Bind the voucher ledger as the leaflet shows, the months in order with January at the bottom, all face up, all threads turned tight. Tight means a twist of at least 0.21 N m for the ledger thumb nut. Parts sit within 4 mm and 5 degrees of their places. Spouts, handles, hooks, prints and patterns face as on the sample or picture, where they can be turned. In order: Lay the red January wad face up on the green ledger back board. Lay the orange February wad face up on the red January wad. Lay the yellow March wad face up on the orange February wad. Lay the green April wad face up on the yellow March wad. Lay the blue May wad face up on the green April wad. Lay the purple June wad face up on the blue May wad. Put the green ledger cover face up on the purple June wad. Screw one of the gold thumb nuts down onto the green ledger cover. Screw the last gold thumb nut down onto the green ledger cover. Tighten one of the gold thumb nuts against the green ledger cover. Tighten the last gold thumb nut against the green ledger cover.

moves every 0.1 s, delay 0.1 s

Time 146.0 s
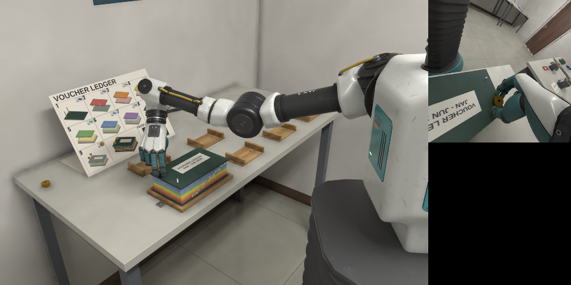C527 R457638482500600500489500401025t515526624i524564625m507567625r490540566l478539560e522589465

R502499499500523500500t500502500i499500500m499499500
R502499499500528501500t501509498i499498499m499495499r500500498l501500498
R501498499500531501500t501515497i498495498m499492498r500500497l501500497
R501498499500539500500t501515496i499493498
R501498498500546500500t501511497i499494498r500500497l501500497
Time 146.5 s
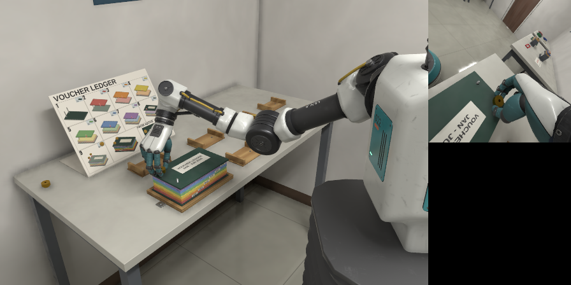C527 R457639482500600501443501418020t515529624i524564625m506565625r490540563l479539557e538606470

R501498498500551501500t501511497i499493498r500500497
R501498499499554501500t501512497m500493497l501500498
R500498499499555501500t502513496i499493498m500492497r500500497l500500498
R500498499500555500500l500500498
R500498499500555500500r500501497l500500498
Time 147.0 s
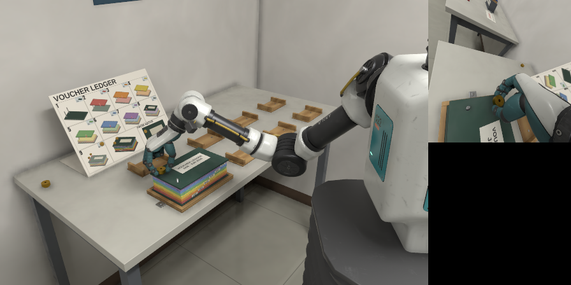C527 R457639482500600500400500499020t515530624i524564625m506565625r490540559l479539554e551622462

R500498499500555500500
R501498500500555500500l500501498
R501498500500556499500
R501498500501556499500t500513496r500501499
R501498500501555499500
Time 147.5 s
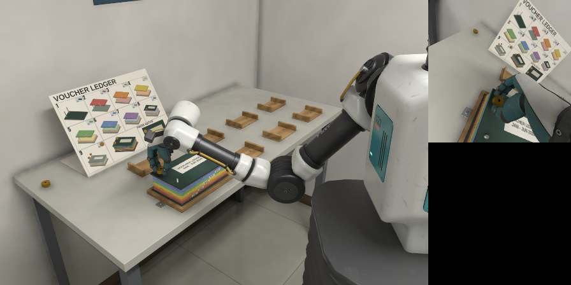C527 R456639482499600499453500588020t516529624i524564625m506565625r490541557l478540552e541623440

R502498500501555499500r500501499l500501499
R502498500500554500500
R502497500500554500500
R502497500500552500500r499502499l500501500
R502497500501545500500
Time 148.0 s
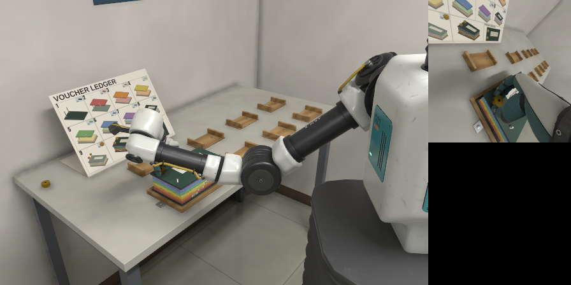C527 R456639482499600500537501593020t516529624i524564625m506564625r490542556l478542551e523607435

R502497499500538500500
R502498499499534500500
R502498499499525500500
R502497499500512500500
hold
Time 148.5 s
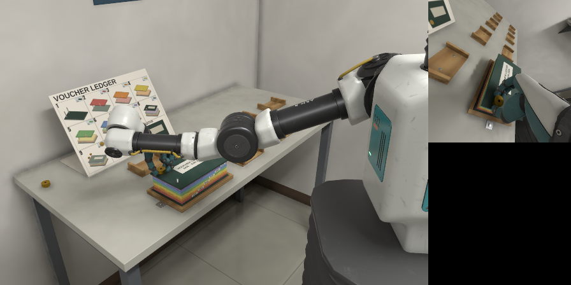C527 R456639482500600501578500563020t515528624i524563625m506564625r490543556l478542551e512589438

hold
Rt500510498i499496499m500496499
R502497499499495501500t500503500i500499500m500499500
R502497499499483501500t500499500i500501500m500501500
R502498499500471500500t500497500i500503500m500503500
R502498498501465500500
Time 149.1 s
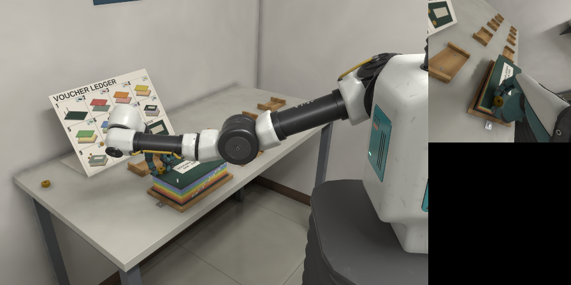C527 R457638482500600500563500578024t516526624i524565625m506565625r490543556l478542551e517599436

R501499498500457500500m500502500
R500499499500450500500
R501499499501446500500t500501500i500501500m500501500r500499501l500500501
R501498499501445500500r500498504l501498502
R501498499500445500500t499500500i500502500m500502500r500499503l500499502
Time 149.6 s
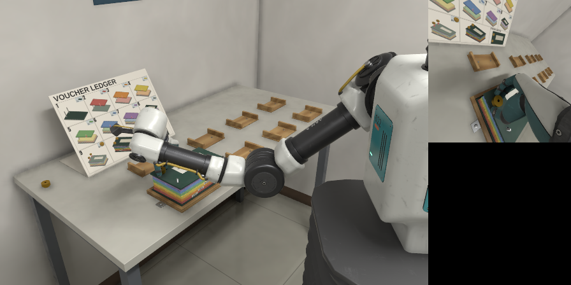C527 R457638482500600500490500599027t516525624i524567625m506568625r490543556l478542551e534619436

R501498499500445500500r501497504l501498505
R501498499500445501500r500499505l500499503
R501498499500445501500t500499500i500501500r500500504
R501498499500445500500r500500504l500500502
R501498499500445500500r500500502l500500503
